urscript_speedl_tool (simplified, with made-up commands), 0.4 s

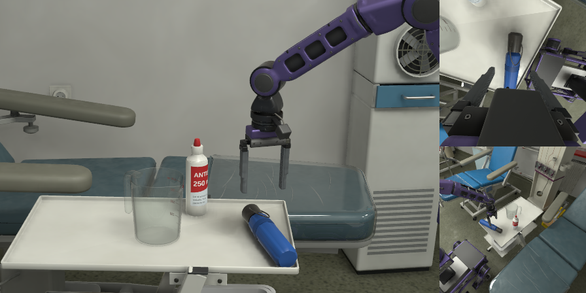R 110 617 1508, 0 100 1, 95 0 30, 80. Camera 825, 1 33 94, 100 -2 0

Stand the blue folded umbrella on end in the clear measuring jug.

speedl(in_tool([-0.002, 0.001, 0.049, 0.00, 0.00, 0.00]), a=5)
rq_move(0)
